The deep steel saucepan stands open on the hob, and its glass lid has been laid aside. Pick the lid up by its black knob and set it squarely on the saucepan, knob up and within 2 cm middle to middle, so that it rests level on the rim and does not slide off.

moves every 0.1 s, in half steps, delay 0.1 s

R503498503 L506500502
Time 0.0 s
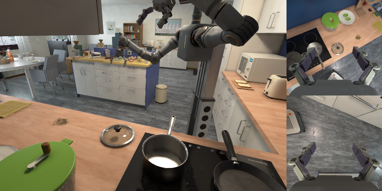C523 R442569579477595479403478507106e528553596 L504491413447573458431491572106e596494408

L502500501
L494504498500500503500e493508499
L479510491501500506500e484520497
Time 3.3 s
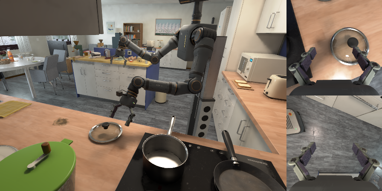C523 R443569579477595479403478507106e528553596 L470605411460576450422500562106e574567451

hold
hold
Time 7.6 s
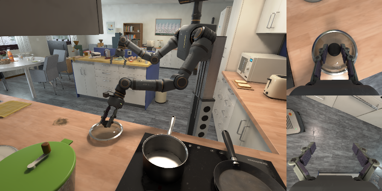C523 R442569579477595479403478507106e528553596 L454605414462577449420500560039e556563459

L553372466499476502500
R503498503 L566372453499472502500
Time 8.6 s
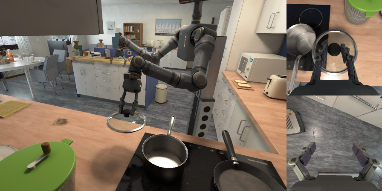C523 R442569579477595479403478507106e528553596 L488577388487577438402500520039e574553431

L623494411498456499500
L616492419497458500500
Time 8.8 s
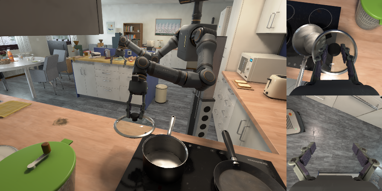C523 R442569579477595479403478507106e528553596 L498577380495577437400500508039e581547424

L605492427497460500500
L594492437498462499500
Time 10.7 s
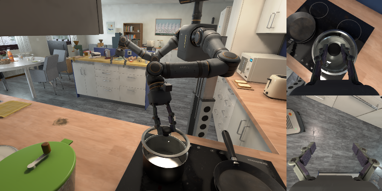C523 R442569579477595479403478507106e528552596 L523577361520577439405500469039e592526412

hold
hold
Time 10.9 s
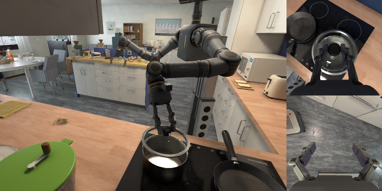C523 R442569579477595479403478507106e528552596 L523577361520577439405500469039e592526411

hold
L506500505
L507508508
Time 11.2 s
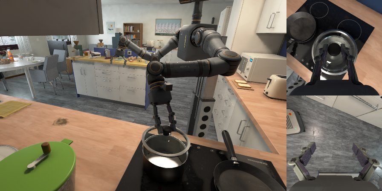C523 R442569579477595479403478507106e528552596 L523577362520577439405500469039e592526411

L508522509
L508532509
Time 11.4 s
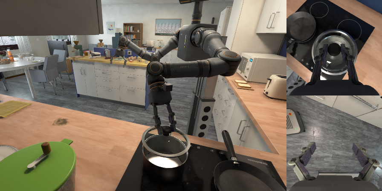C523 R442569579477595479403478507106e528552596 L523577362520577439405500469039e592526412

L507536508
L505536507
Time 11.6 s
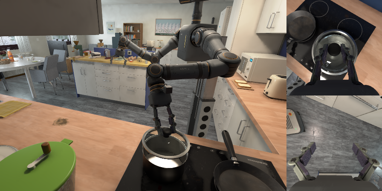C523 R442569579477595479403478507106e528552596 L523581362520577439405500469039e592530413

L505530507
L503526505
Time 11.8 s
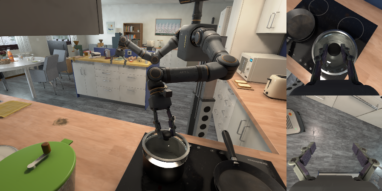C523 R442569579477595479403478507106e528552596 L524584362520577439405500469039e592533414

L503520505
L503514505
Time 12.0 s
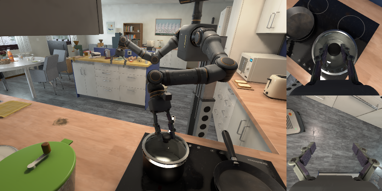C523 R442569579477595479403478507106e528552596 L524587362520577439405500469039e592535415

L503508505
hold
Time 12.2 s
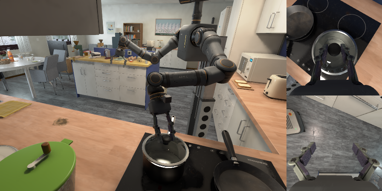C523 R442569579477595479403478507106e528552596 L524589362520577439405500469039e592536416

L505500504
hold
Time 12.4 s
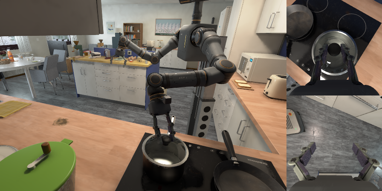C523 R442569579477595479403478507106e528552596 L524589362520577439405500469039e592536416

hold
hold
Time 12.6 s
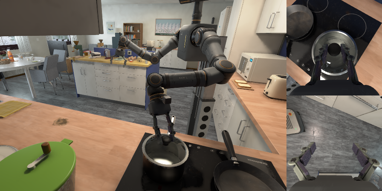C523 R442569579477595479403478507106e528552596 L524589362520577439405500469039e591536416

L503498503500500500540
L503498503500500500540
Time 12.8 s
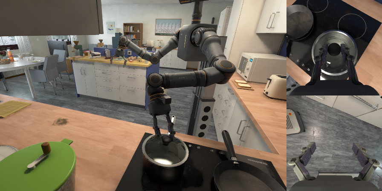C523 R442569579477595479403478507106e528552596 L524589362520577439405500469039e591537416

L503496503500500500540
L503492503499500502540
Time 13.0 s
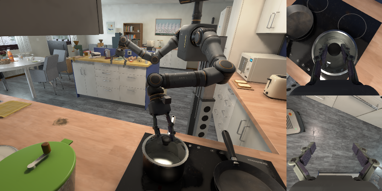C523 R443569579477595479403478507106e528552596 L524589362520577439405500469050e591537416

L503488505499500502540
L501480508500500500537
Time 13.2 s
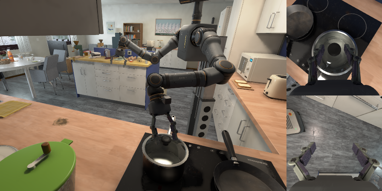C523 R442569579477595479403478507106e528552596 L524589362520577439405500469069e591537416

L500468516
L497454520
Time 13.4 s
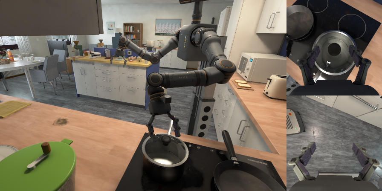C523 R442569579477595479403478507106e528552596 L524588363520577439405500469102e592535415

L495438529
L494426533
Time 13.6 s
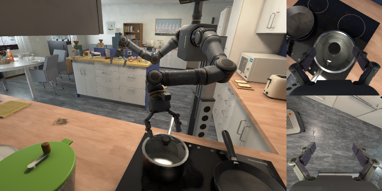C523 R442569579477595479403478507106e528552596 L523584364520577439405500469106e592533414

L494424536
L495428532
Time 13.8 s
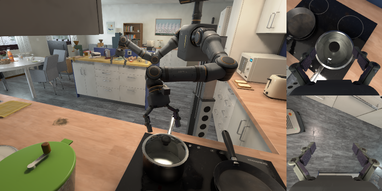C523 R442569579477595479403478507106e528552596 L522579367520577439405500469106e592530413

L497444526
L499460517
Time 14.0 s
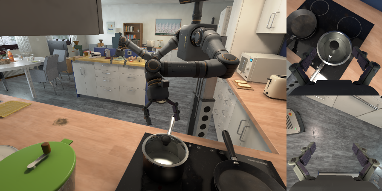C523 R442569579477595479403478507106e528552596 L521574369520577439405500469106e591527412

L501476511
hold
